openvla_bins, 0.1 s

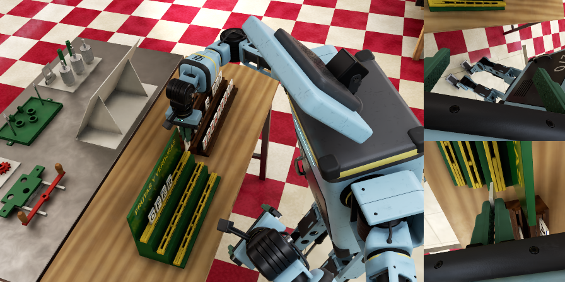R -88 -13 1451, 5 68 73, -95 -20 25, 4. L 86 202 956, -10 -1 99, 63 -77 6, 110. Base. Camera 1253, -4 -68 -73

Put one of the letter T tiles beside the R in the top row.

120 143 117 128 128 128 0 128 128 128 128 128 128 255 128 128 128
